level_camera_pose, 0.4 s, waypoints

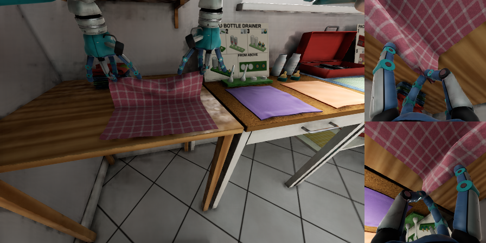R 67 115 442, -4 98 20, -16 -21 97, 0, tips 0 -7 121, 75 0 122, 0 4 119, -83 0 119. L -223 128 409, -3 98 21, 15 21 -97, 0, tips 0 7 121, 77 0 122, 0 -6 120, -76 0 122. Base. Head -11 37. Camera 996, 0 60 80, 100 0 0
R517529361496598520484479597000t500500500i500500500m500500500r500500500 L444532352497598521515521403000t500500500i500500500m500500500r500500500 B500500500 E500500

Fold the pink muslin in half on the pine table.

Rt500508495m500489493r498500498 Lt500491495m500512493
